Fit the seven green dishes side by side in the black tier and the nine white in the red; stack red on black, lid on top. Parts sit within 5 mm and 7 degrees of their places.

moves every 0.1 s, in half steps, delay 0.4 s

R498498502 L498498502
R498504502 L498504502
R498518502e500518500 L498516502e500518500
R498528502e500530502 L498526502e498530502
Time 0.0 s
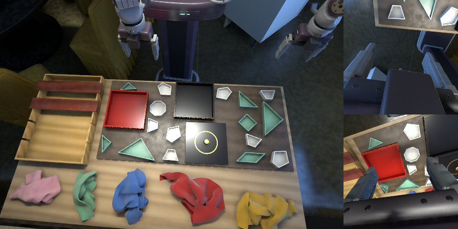C571 R469631354500600499599500484094e457521397 L610643358501600500401501517094e577531386

R498526502e500530504 L498526502e498530502
R498516502e500518502 L498514502e500518500
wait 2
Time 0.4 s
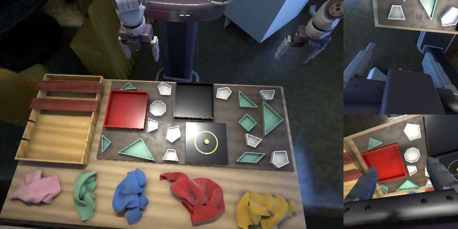C571 R469634354500600499599500484094e457522396 L610646358500600500401501517094e577533385

hold
hold
B501501500
B504508503
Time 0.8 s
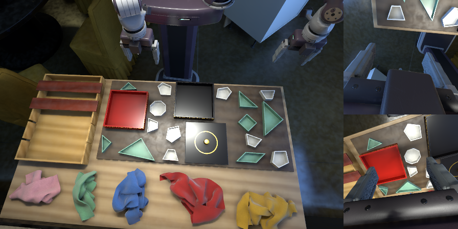C571 R469637354500600499599500484094e457526397 L610648358501600500401501517094e577537386

R500498502 B511521508
B518533513
B522543516
B525549518
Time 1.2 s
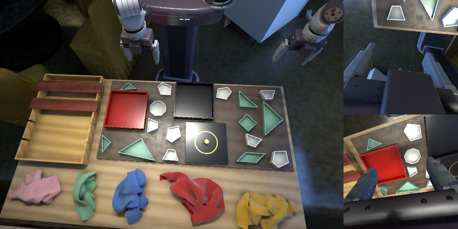C571 R470637353500600499599500484094e458527396 L611648358501600500401501516094e578537385

B526550519
B524547518
B520539514
B515528510
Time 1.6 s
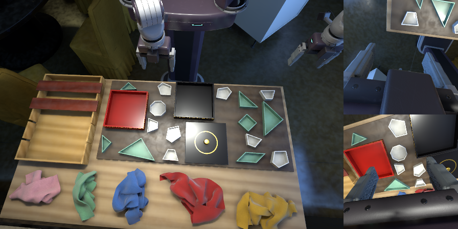C571 R487637343500600499599500488094e470526387 L628648352501600500401501512094e591537380

B508515506
hold
hold
hold
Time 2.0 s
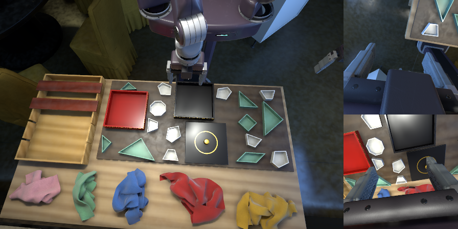C571 R510637329500600500600500493094e491526372 L650649346500600500400500508094e611537371

hold
hold
hold
hold
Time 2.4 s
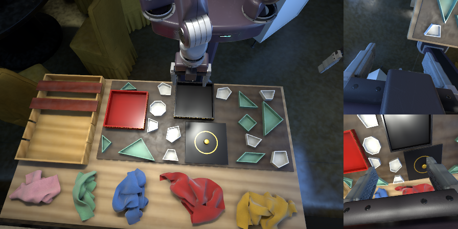C571 R511637329500600499600500493094e495526370 L651648346501600500400501507094e615536370

hold
hold
R496502502500500500460 L498502502500500500460
R492522498500494500460 L496524498500500500460
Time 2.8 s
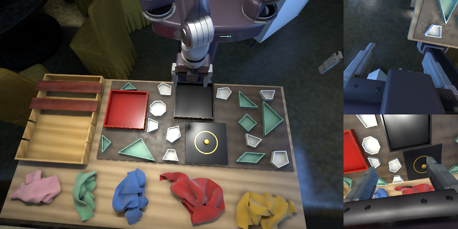C571 R512637328500600500600500494094e495526370 L652649346500600500400500507094e616537370

R482546495500488500460 L488550493500502500460
R465574486500480500460 L473580483500502500477
R447596479500474500468 L461602472500502500500
R431600474498472500500 L446606459500504500500
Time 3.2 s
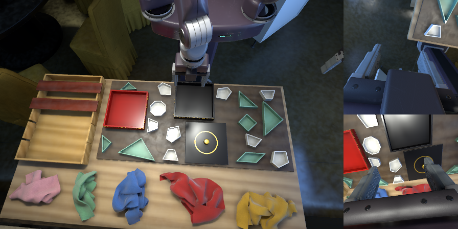C571 R511638328500600499600500494070e495527369 L652649346501600500400501507058e616537370

R420594470498470500500 L433598450498504498500
R410584467498470500500 L421582444498504498500
R404574465498470500500 L411566437
R398564462498470500500 L404550429498504500500
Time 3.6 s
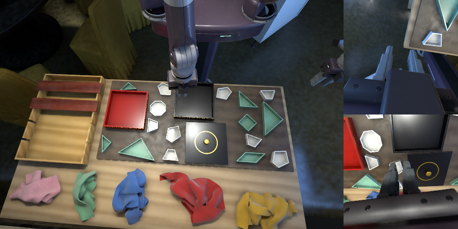C571 R501658324500600500599500513013e494539353 L644671339500600501400499509031e622551358

R392558460498472502500 L404538429
R388550458498472502500 L423522444
R388542456498470502500 L448508461496502502500
R386532456498470502500 L473500481
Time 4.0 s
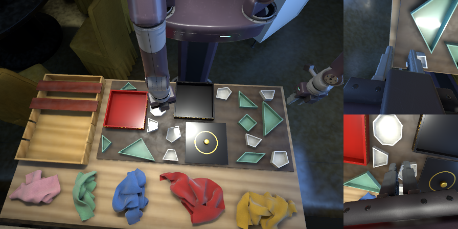C571 R484674317501600501595499532013e485550342 L628686327500600501401500511031e617561346

R384526456498470502500
R382522454496470502500 L500498500
R380520451498470502500 L500498500500500500500
R380516451498470502500 L500498500
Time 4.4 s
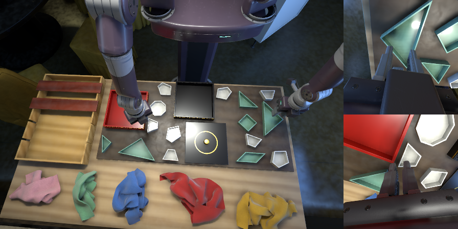C571 R460685307501600501585499552013e468562335 L614691316500600500401500513031e605567336

R384512454498472502500
R410506465498478502500
R439502479498486502500
R470498490
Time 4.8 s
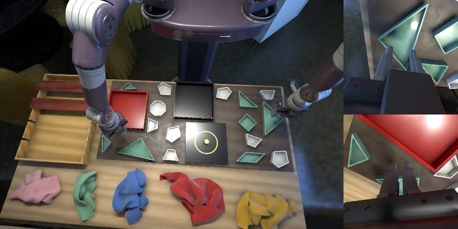C571 R435690297501600501571499570013e453574334 L613691316500600500401500513031e605567335

R490496497498498502500
hold
hold
hold
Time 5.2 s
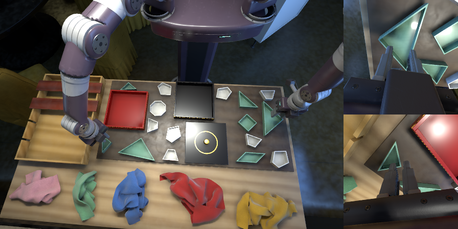C571 R418691290501600500561499579013e443586334 L613691316500600500401500513031e605567335

hold
L502498504
R502496502
hold
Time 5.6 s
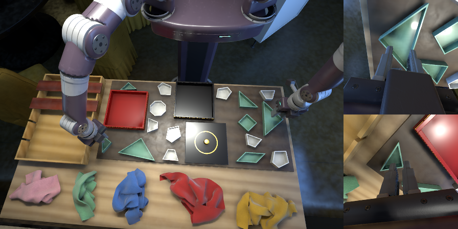C571 R417691290501600500561500580013e443587335 L613691316500600500401500513031e605567335

hold
hold
L500524500
L502548498
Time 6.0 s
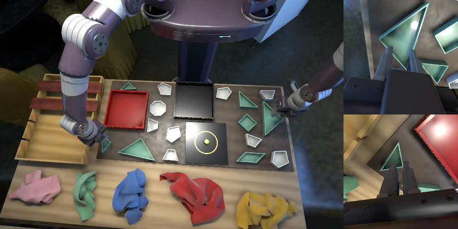C571 R417691290501600500561500580013e443587335 L613690316500600500401500513031e605567335

L502558498
L502552500
L500538502
L500524504498500500519
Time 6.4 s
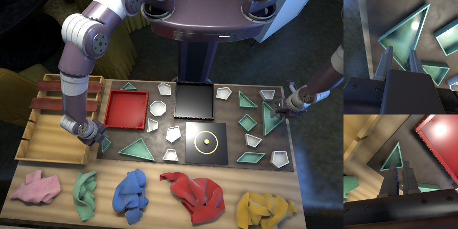C571 R417691290501600500561500580013e443587335 L613694316500600500401500513031e605569335

L500510504
hold
hold
L500498500500500500505
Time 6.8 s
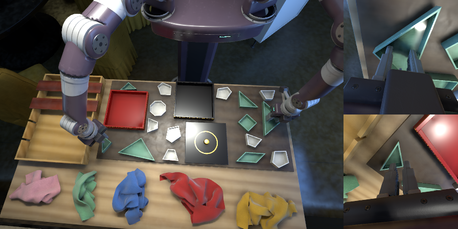C571 R417691290501600500561500580013e443587335 L614704315500600500401500513031e607579332

L500492500
L500482502500500500507
L500462502
L498446504500502500500
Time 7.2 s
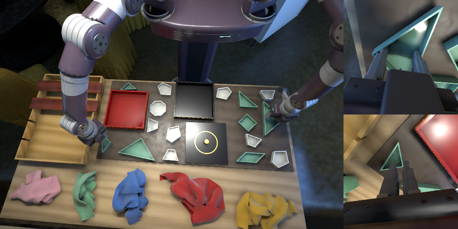C571 R417691290501600500561500580013e443587335 L614705315500600500401500513049e607581332

L484440507500520500500
L463444512500542500500
L437464521500568500500
L416488528500592500500
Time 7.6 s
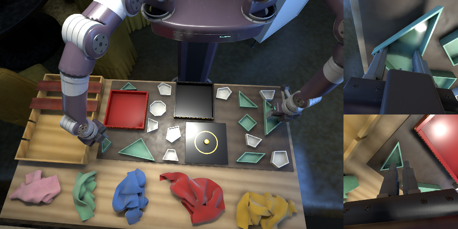C571 R417691290501600500561500580013e443587335 L614700315500600500401500513050e606577332

L408498529500602500500
L408498529500604502500
L408498531502604502500
L408500533500604502500
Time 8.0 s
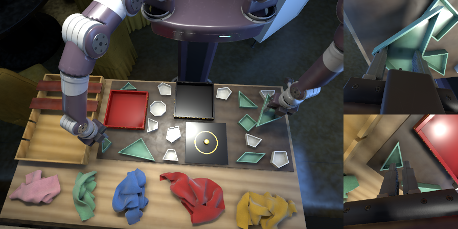C571 R417691290501600500561500580013e443587335 L601691319501600499419501559050e596565334

L408502535500604502500
L408500535500604500500
L408500533500604502500
L408500533500604502500
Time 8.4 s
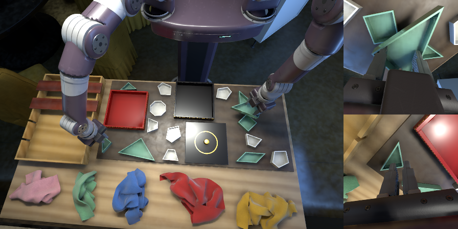C571 R417691290501600500561500580013e443587335 L583690324500600500475500597050e585564334

L410502533502604502500
L410502531502604502500
L410506533502604502500
L412508531500600504500
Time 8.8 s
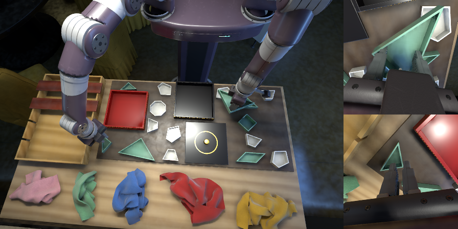C571 R417691290501600500561500580013e443587335 L563690331501600500550500586051e567564340

L433512524500578504500
L457514518502552502500
L479510509502526502500
hold
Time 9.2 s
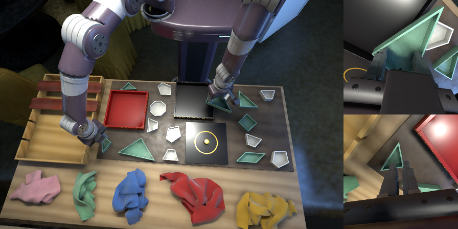C571 R417691290501600500561500580013e443587335 L543691337501600500597499526051e549565345

hold
hold
hold
hold
